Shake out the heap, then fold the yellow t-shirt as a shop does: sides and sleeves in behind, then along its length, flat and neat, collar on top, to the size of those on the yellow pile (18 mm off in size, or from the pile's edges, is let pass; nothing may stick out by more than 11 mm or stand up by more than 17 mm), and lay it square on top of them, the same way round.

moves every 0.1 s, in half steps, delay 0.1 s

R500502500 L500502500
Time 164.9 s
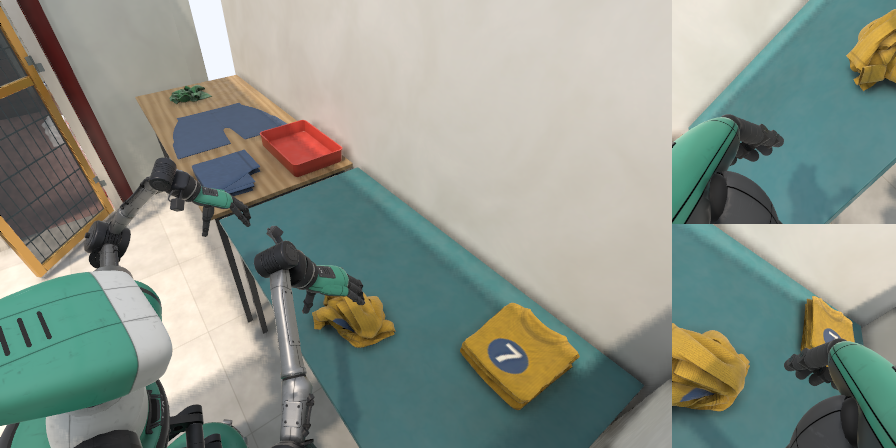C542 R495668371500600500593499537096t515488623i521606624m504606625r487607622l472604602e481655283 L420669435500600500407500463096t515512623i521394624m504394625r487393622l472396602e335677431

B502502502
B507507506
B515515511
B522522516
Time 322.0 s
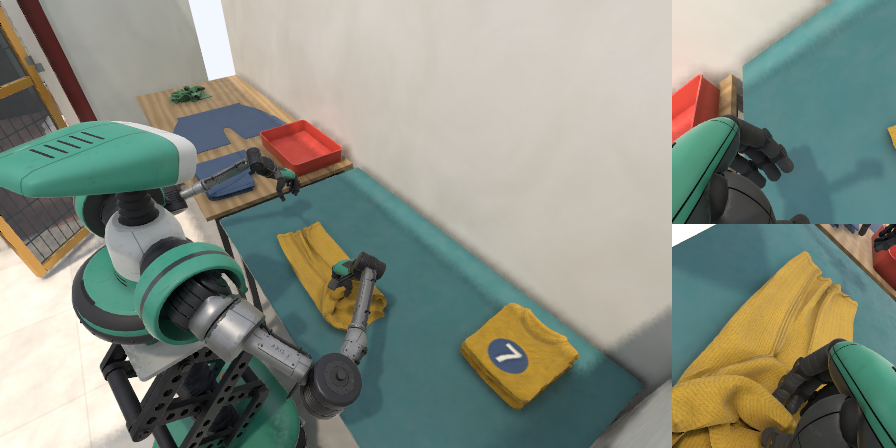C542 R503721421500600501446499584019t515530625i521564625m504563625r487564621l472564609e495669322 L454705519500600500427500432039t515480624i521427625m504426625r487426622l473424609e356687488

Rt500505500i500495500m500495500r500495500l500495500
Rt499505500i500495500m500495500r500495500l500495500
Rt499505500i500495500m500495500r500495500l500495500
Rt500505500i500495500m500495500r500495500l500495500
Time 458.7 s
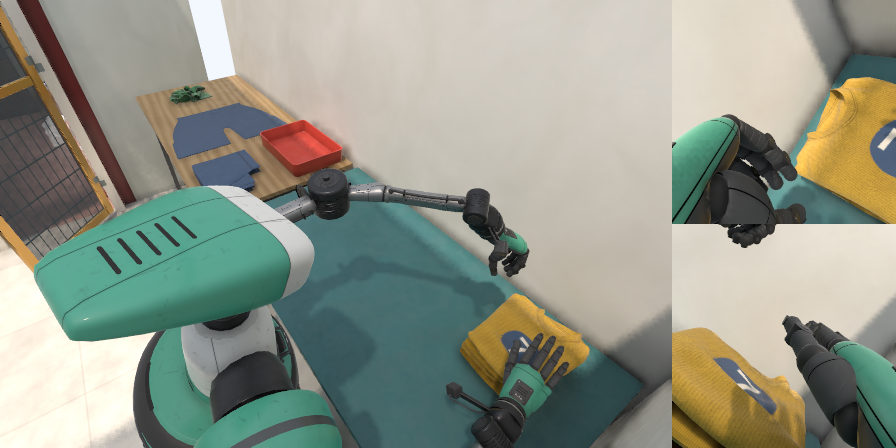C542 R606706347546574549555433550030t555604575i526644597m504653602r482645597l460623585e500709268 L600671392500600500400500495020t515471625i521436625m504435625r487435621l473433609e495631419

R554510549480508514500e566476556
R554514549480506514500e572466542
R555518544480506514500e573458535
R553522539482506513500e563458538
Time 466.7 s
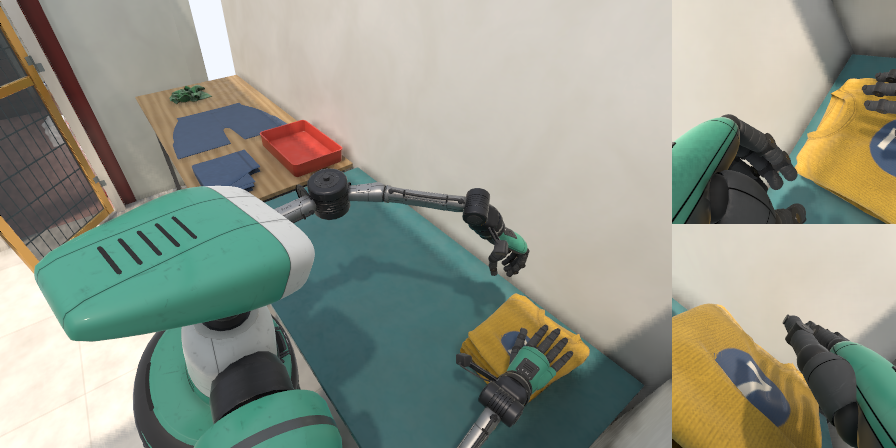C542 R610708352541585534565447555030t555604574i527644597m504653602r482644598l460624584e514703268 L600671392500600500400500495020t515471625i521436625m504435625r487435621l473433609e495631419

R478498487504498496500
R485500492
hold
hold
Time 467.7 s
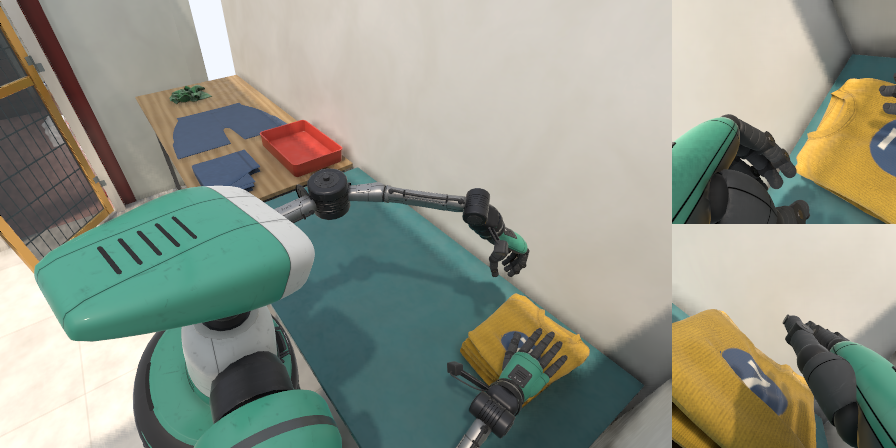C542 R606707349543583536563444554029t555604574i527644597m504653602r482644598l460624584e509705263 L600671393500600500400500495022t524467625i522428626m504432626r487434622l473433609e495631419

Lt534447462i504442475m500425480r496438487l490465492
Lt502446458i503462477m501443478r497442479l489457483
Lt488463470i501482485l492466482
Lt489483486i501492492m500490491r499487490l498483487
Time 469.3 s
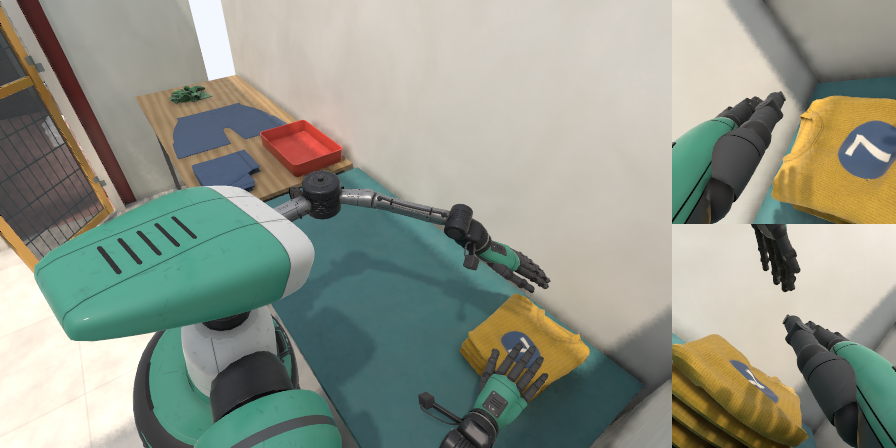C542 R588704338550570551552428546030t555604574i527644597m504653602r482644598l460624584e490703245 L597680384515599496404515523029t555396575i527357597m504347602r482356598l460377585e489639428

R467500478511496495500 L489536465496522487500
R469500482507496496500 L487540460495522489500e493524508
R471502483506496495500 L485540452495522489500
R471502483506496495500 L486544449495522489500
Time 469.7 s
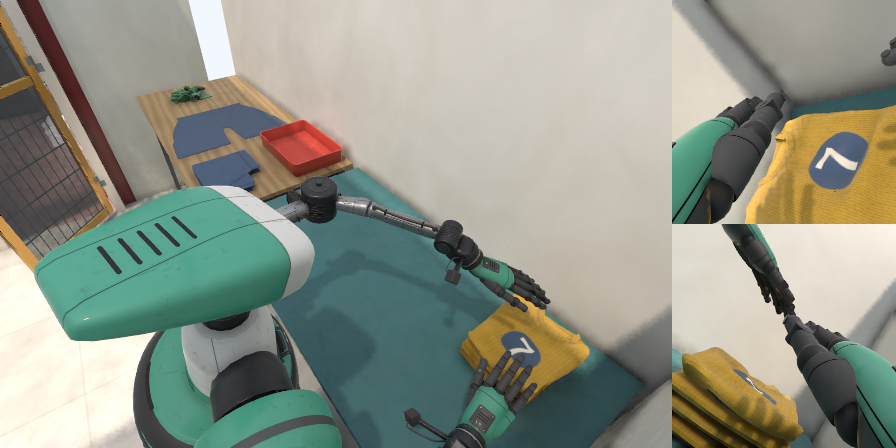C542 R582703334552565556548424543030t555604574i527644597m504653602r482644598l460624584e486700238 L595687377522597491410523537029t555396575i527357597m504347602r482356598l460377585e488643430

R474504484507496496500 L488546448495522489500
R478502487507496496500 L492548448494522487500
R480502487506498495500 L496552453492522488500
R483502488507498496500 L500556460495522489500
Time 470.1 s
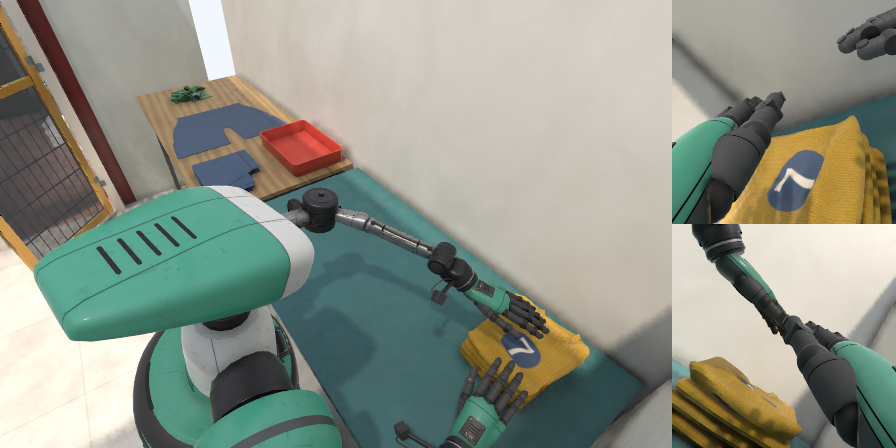C542 R576703331552559561544420540030t555604574i527644597m504653602r482644598l460624584e482695232 L593697365528594482420533550029t555396575i527357597m504347602r482356597l460377585e488651429

R487502491505498497500 L506558468496520491500
R490502494504498498500 L511560472495518494500
R494502496 L514558479496516496500
R496502497501500497500 L513552485497512495500
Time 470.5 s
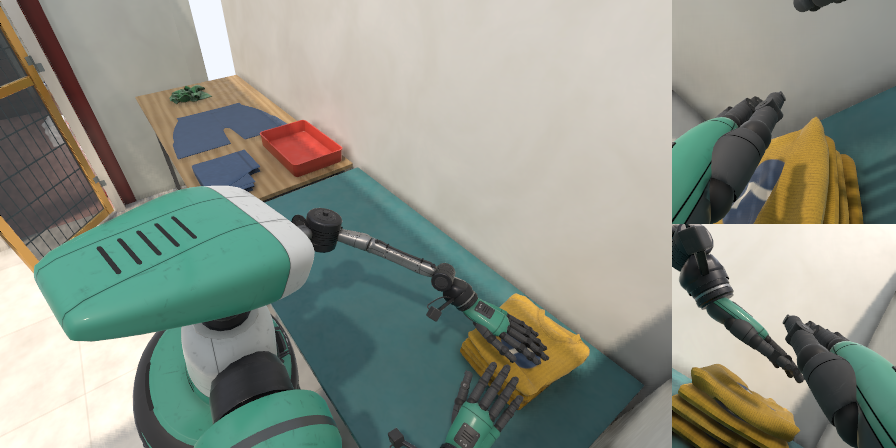C542 R574703329553556564542418538030t555604574i527644597m504653602r482644598l460624584e481691228 L595708357529592474430539560029t555396575i527357597m504347602r482356597l460377585e489663423

L509540491498508496500
R497502499 L506530495498506496500
L503516496
hold
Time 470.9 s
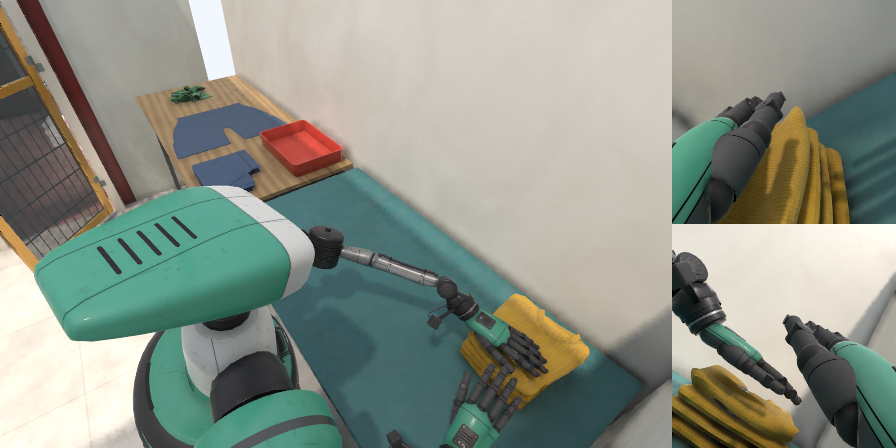C542 R573703329554555564541417538030t555604574i527644597m504653602r482644598l460624584e480691228 L597716355530591470435542563029t555396575i527357597m504347602r482356597l460377585e490671415

L501502502
hold
hold
L500506500
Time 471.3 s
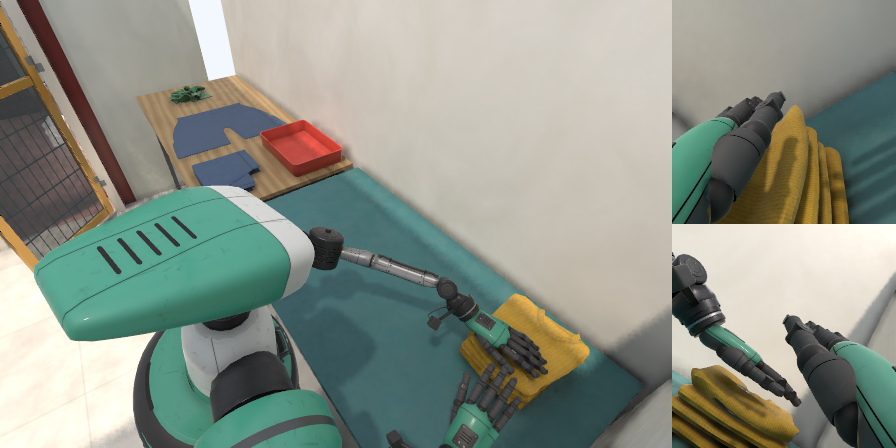C542 R573703329554555564541417538030t555604574i527644597m504653602r482644598l460624584e480691228 L597716355530591470435542563029t555396575i527357597m504347602r482356597l460377585e490672415

L502510499
L503514501
L504516503
L504518503
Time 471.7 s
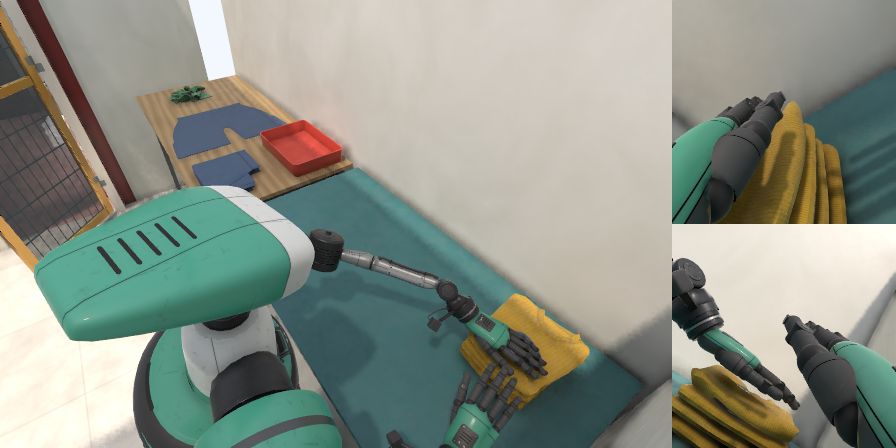C542 R573703329554555564541417538030t555604574i527644597m504653602r482644598l460624584e480691228 L597718355530591470435542563029t555396575i527357597m504347602r482356597l460377585e490673413

L504516503
L504514503503500501500
L503510501
hold
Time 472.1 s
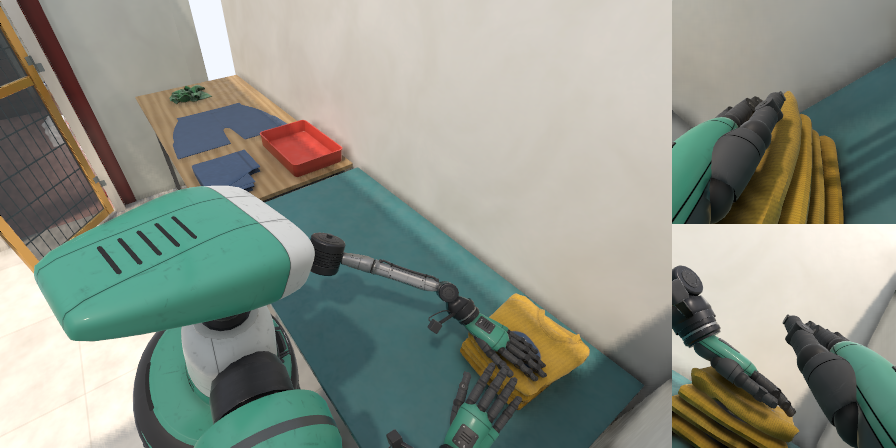C542 R573703329554555564541417538030t555604574i527644597m504653602r482644598l460624584e480691228 L598721356530591471435542564029t555396575i527357597m504347602r482356597l460377585e491674411

L500504500
hold
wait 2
L500508500
L500514500
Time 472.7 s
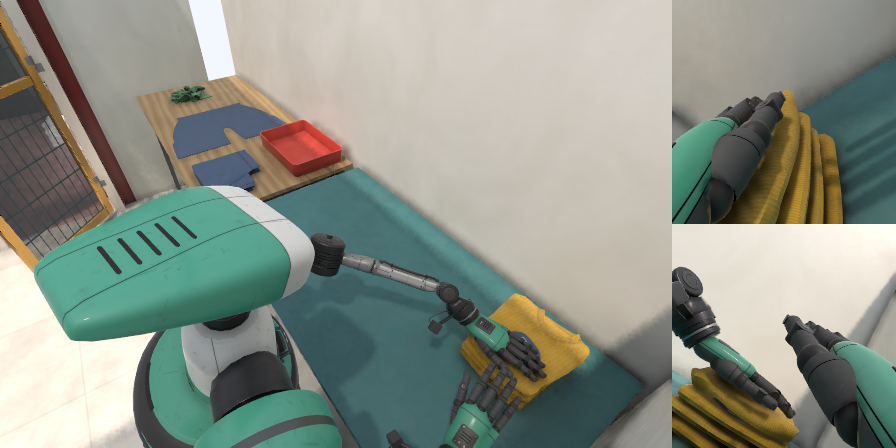C542 R573703329554555564541417538030t555604574i527644597m504653602r482644598l460624584e480691228 L598721356530591471435542564029t555396575i527357597m504347602r482356597l460377585e491674411

L500516500
L500514500
L501516502
L500516500
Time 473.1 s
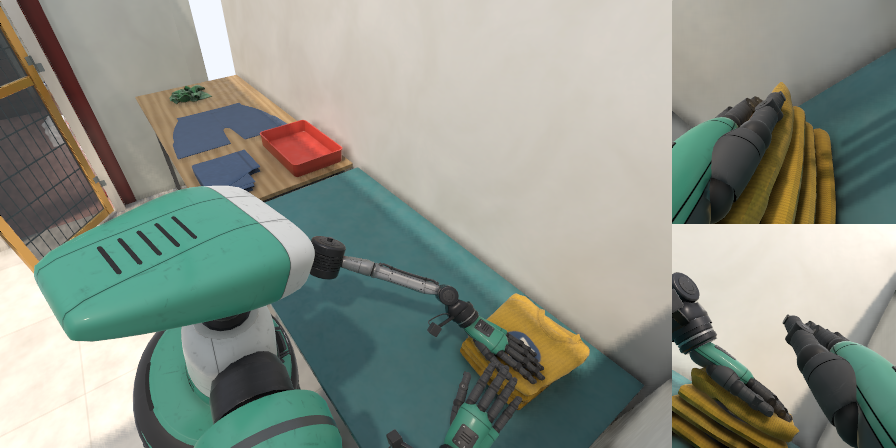C542 R573703329554555564541417538030t555604574i527644597m504653602r482644598l460624584e480691228 L598724356530591471435542564029t555396575i527357597m504347602r482356597l460377585e490676409

L500516500
L500516500
L500516500
L500518500
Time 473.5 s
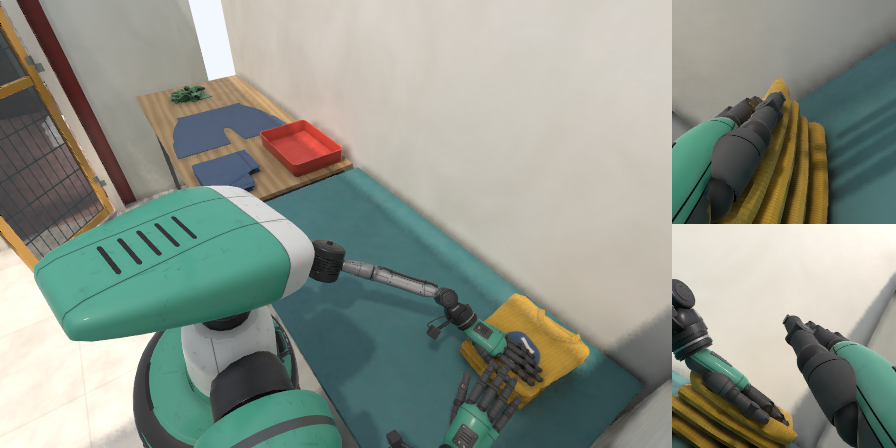C542 R573703329554555564541417538030t555604574i527644597m504653602r482644598l460624584e480691228 L598727356530591471435542564030t555396575i527356596m504346601r482355597l460377585e490677408

L498518501
L498516501m500501502
L501516502t501500500r501501502
L501516502i500502502r501502503
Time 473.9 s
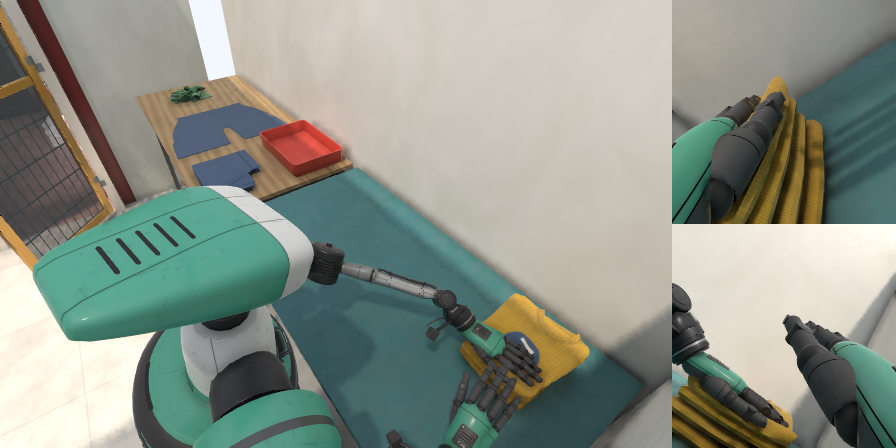C542 R573703329554555564541417538030t555604574i527644597m504653602r482644598l460624584e480691228 L598728356531590470436543563031t555396574i527355595m504345600r482353595l460376584e490678407

L498516501i500503503m500503504l500501501
L498518501i500503504r500503504
Li500503504m500504505l500502502
L500518500r501504505
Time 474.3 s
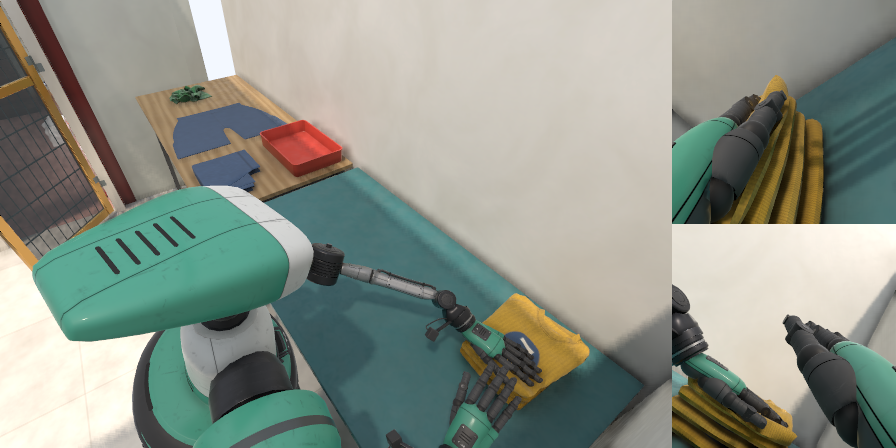C542 R573703329554555564541417538030t555604574i527644597m504653602r482644598l460624584e480691228 L598728356532590470436544563031t556396574i527355595m504345600r482353596l460376584e490679407

L500520500i500504505
Lt499499500l500502502
Li500504505m500504504r501504505
L498522501i500505505
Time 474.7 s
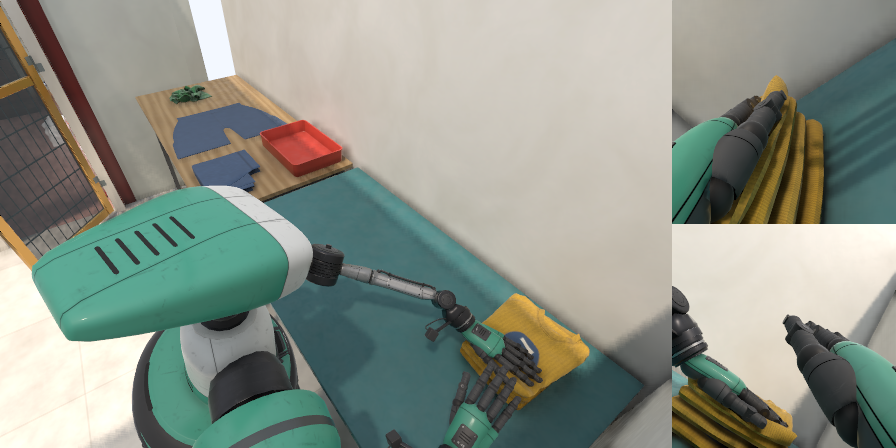C542 R573703329554555564541417538030t555604574i527644597m504653602r482644598l460624584e480691228 L599728356532589469436545563031t556396574i527355596m504345601r482354596l460377585e490679406

Lt501500500m500505505r500504504
Lt500500501r500503503
Li500505505
Lt501501500m501505505r501505504
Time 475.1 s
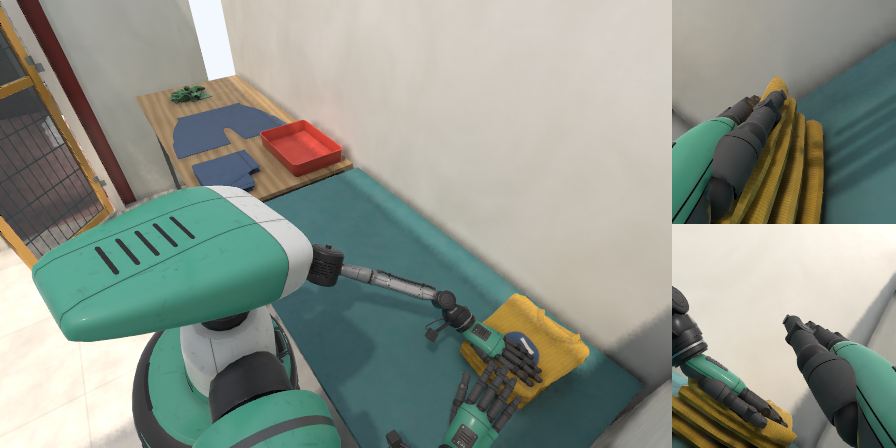C542 R573703329554555564541417538030t555604574i527644597m504653602r482644598l460624584e480691228 L599728355533589469436545563030t556396574i527356596m504346601r482354596l460377585e490679406

Lt499500500r501505505
Lt499500500r501505505
Lt499499500i500505506r501505505
Lm501505506
Lr501505506
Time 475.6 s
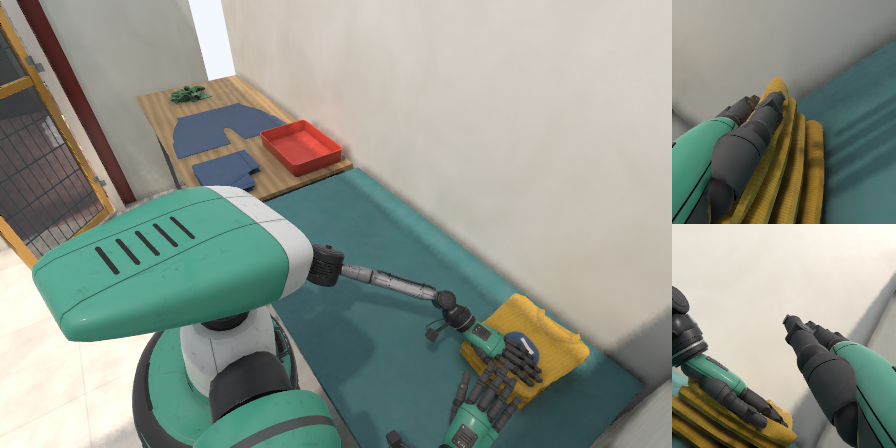C542 R573703329554555564541417538030t555604574i527644597m504653602r482644598l460624584e480691228 L599728355533589469436545563030t555396574i527356596m504346601r482355596l460377585e490679406

hold
Lt501501500l500501502
L498520501
L498516501t500500501
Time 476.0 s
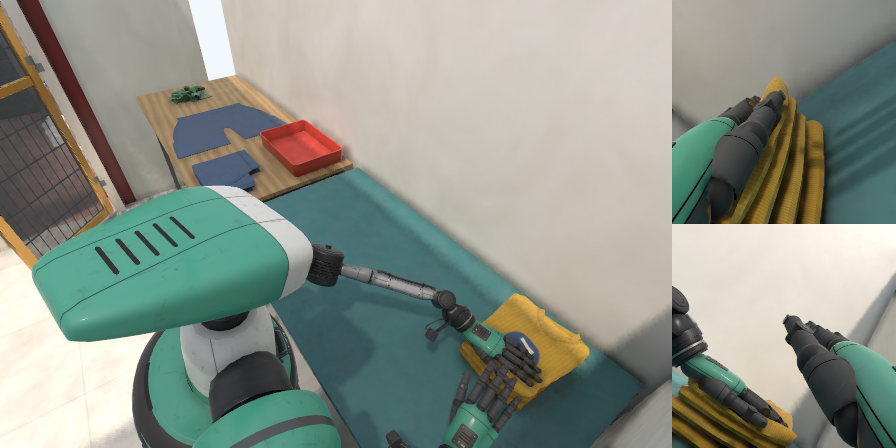C542 R573703329554555564541417538030t555604574i527644597m504653602r482644598l460624584e480691228 L599728355533589469436545563030t556396574i527356596m504346602r482355597l460377585e490679406

L498506501504502509500
L498498501i500505505
L499488503504502509500l500501500
L499476503506500508500
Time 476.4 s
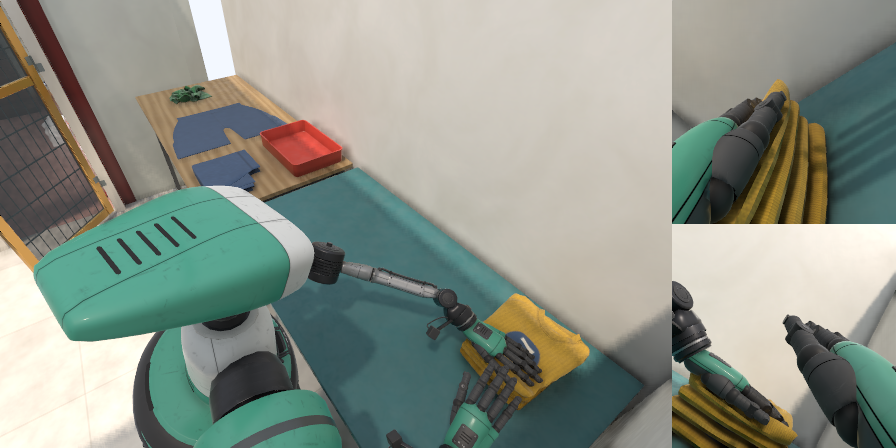C542 R573703329554555564541417538030t555604574i527644597m504653602r482644598l460624584e480691228 L598726355530590470436543563027t556396575i527359599m504349604r483357600l460378587e490678407

L498468501506498508500i500501501m500502502r500502502l500499499
L498462501505496506500i500498499m500500499r500499499l500498499
L496464502504496504500i500496496m499497496r499497496l500499499
L496470502502496504500m499496496r499496496
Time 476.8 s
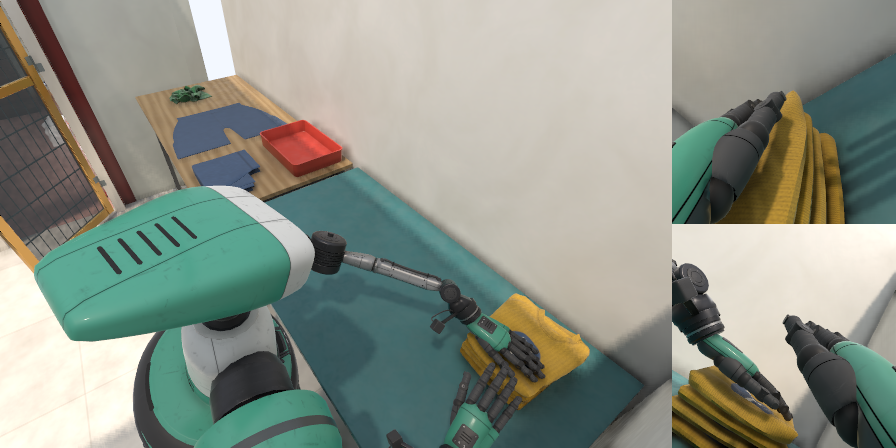C542 R573703329554555564541417538030t555604574i527644597m504653602r482644598l460624584e480691228 L598718356527593475432537563027t556396575i527358599m505350605r483358600l460377586e491671413

L496478502502496504500l500499498
L498484501i500501500l500498498
L498490501501498502500i500497496
Ll499498497
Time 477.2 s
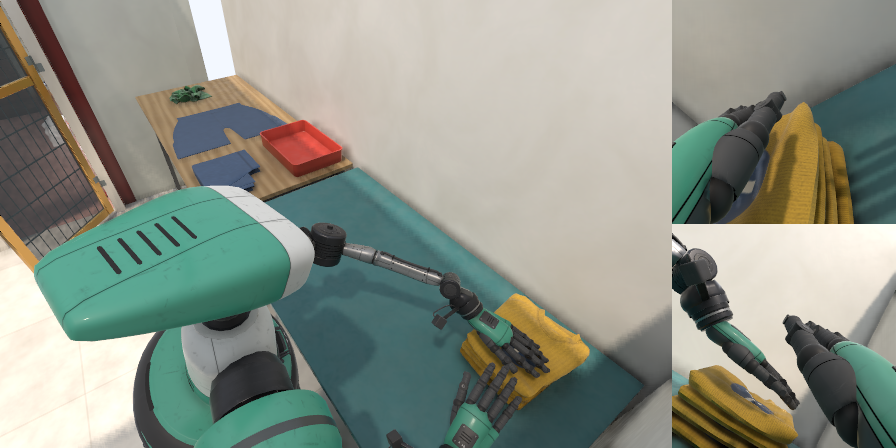C542 R573703329554555564541417538030t555604574i527644597m504653602r482644598l460624584e480691228 L597715357525594476430535562027t555396575i526361603m504347602r482355598l461378587e491669415

hold
Lm500500499
hold
L501498502501500502500l500498498e504486503
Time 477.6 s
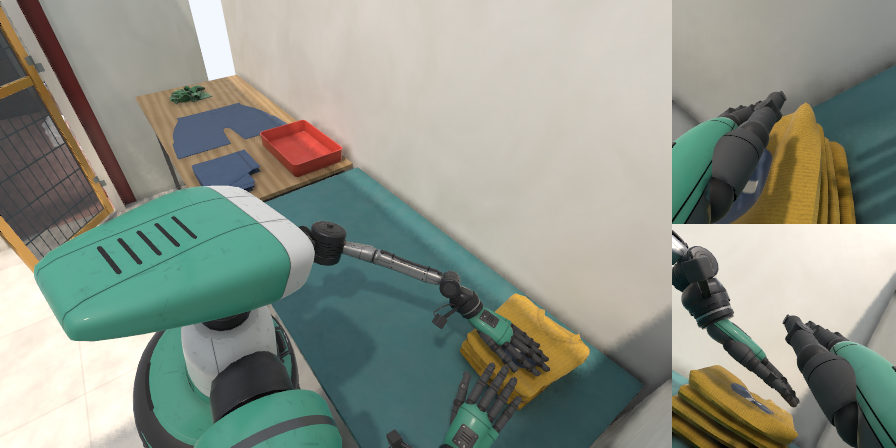C542 R573703329554555564541417538030t555604574i527644597m504653602r482644598l460624584e480691228 L597714357525594477429534562028t555396575i526360601m504347602r482355598l460379587e491668415

L501490506502498504500
L499476512504494504500
L499466516505492506500l500498498
L500456522506490508500
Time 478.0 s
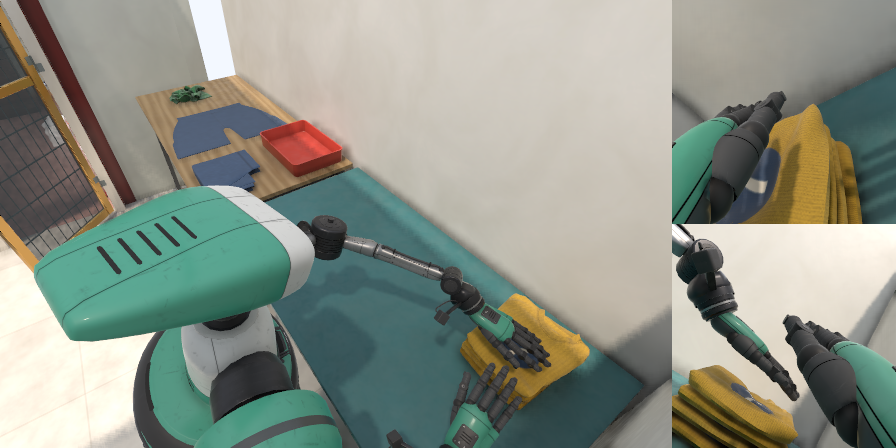C542 R573703329554555564541417538030t555604574i527644597m504653602r482644598l460624584e480691228 L597710359523595480427531561028t555396575i526360601m504347602r482355598l460377585e492664417

L501448529505488511500
L502440530506488513500
L500438531509486513500
L500438531509486513500e504442509
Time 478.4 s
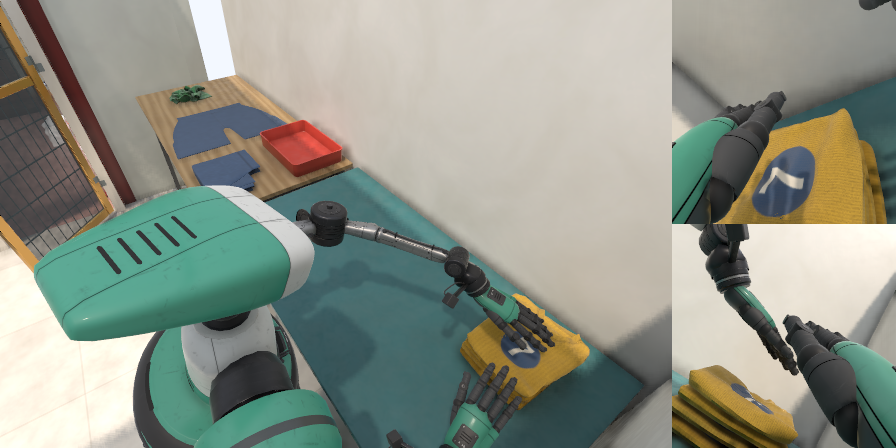C542 R573703329554555564541417538030t555604574i527644597m504653602r482644598l460624584e480691228 L597698365517598486419522555028t555396575i526359601m504347602r482355598l460376585e493655420

L500438531508486512500e504444504
L501444529508488512500e504452498
L501452524507490510500
L498464519506492508500
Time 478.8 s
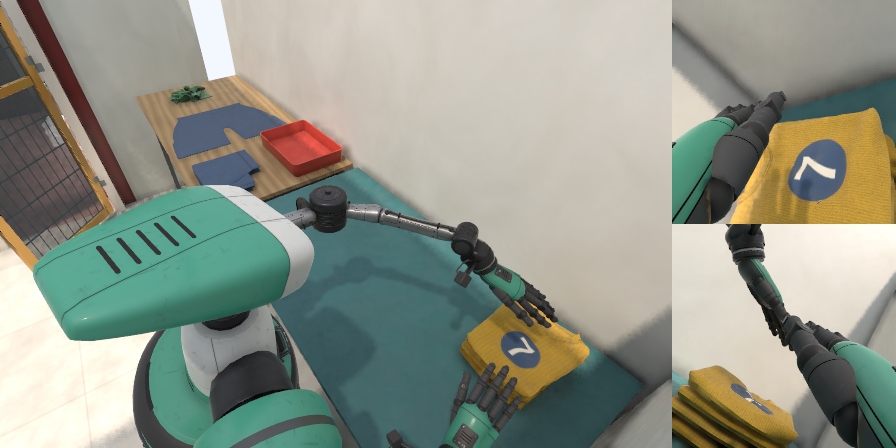C542 R573703329554555564541417538030t555604574i527644597m504653602r482644598l460624584e480691228 L597686372510599494413511547028t555396575i526359601m504347601r482355598l460376585e494644421

L501472515504494504500
L500486509502496504500
L499494503501498502500
hold
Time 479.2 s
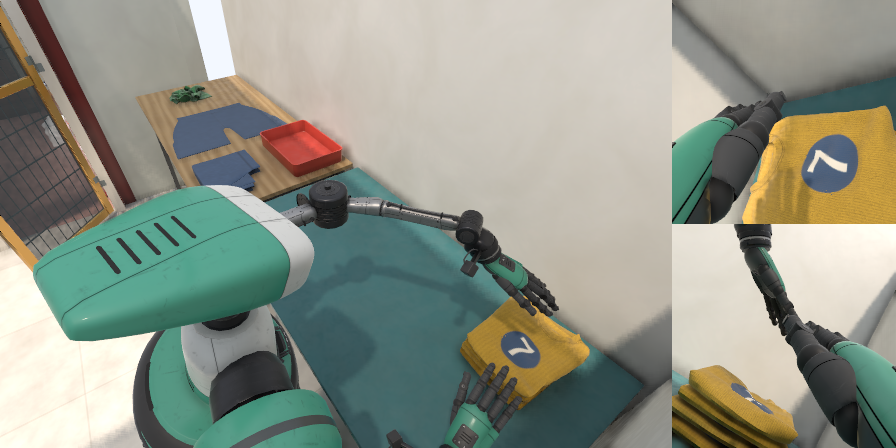C542 R573703329554555564541417538030t555604574i527644597m504653602r482644598l460624584e480691228 L597680375506600497410507543028t555396575i526359601m504347601r482355598l460376585e494640421

L500502500
hold
L500502504
L496498511501498502500
L495492521
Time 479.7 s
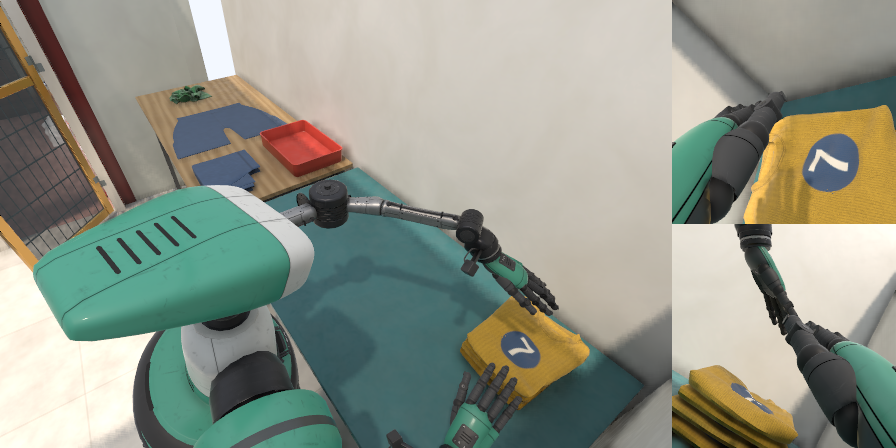C542 R573703329554555564541417538030t555604574i527644597m504653602r482644598l460624584e480691228 L597680376506600497410507543028t555396575i526359601m504347601r482355598l460376585e494640421

L492486529502498504500
L490480538503498505500
L487476546503498505500
L487474554503496505500
